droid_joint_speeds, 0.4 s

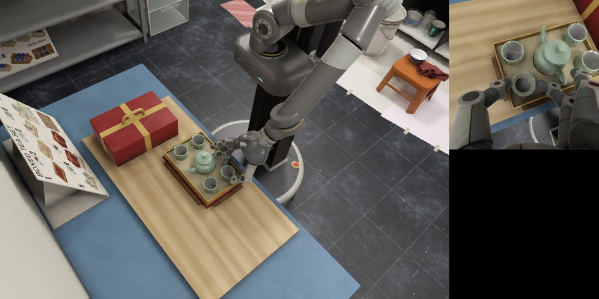R joints -103 47 -53 129 6 16 157, 431 277 894, 52 -20 -83, -32 -95 3, 51, tips 0 -37 175, 30 98 175, 0 37 178, -30 103 173. Torso joints 785. Camera 890 738 1909, -40 -43 -81, -80 59 8

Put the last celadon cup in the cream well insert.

[0.00, 0.00, 0.00, 0.00, 0.00, 0.00, 0.00, 0.62, 0.000, 0.000, 0.000, 0.000, 0.032, -0.024, 0.000, 0.000, 0.000, 0.000, 0.026, -0.022, 0.000]
